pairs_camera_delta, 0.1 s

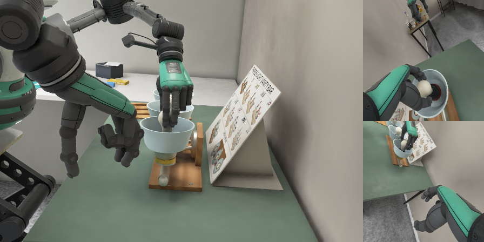R -115 56 549, -5 96 29, 75 -15 64, 62, tips 14 8 124, 23 85 125, 6 85 126, -10 40 66, -22 39 60. L -36 -7 944, -7 95 30, -24 -31 92, 47, tips 15 -15 124, 24 -77 126, 6 -77 125, -10 -41 65, -22 -40 58. Base. Camera 457, 6 -95 -30

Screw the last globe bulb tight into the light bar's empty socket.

R: position x=+1 y=+0 z=-1 rotation rx=+0.0 ry=+0.0 rz=+0.0 grip=+1 thumb thumb_x=+0 thumb_y=+0 thumb_z=+0 index index_x=+0 index_y=+0 index_z=+0 middle middle_x=+0 middle_y=+0 middle_z=+0 ring ring_x=+0 ring_y=+0 ring_z=-1 little little_x=+1 little_y=+0 little_z=+0 | L: position x=+1 y=+0 z=-1 rotation rx=+1.7 ry=-24.0 rz=-7.6 grip=+1 thumb thumb_x=+0 thumb_y=+0 thumb_z=+0 index index_x=+0 index_y=+0 index_z=+0 middle middle_x=+0 middle_y=+0 middle_z=+0 ring ring_x=+0 ring_y=+0 ring_z=+1 little little_x=+0 little_y=+0 little_z=+0 | base forward=+0 left=+0 turn_left=+0.0
